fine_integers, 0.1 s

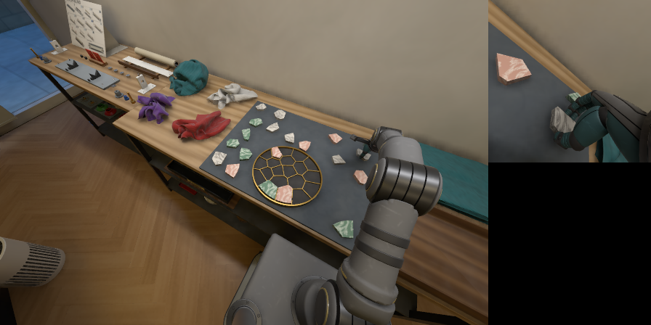R 658 -2 34, -1 0 -100, 97 -24 -1, 32, tips 13 19 104, 18 62 105, 3 64 105. Base. Camera 2 196 635, 49 29 -82, 51 -86 0
65848,-220,3369,-24703,-19325,45,3163,1300,1859,10407,1780,6182,10513,338,6381,10514,0,0,0

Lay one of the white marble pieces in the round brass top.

64376,1391,5613,-23306,-21012,-75,1663,1381,2742,10313,1745,5418,10325,338,5902,10395,4,9,0
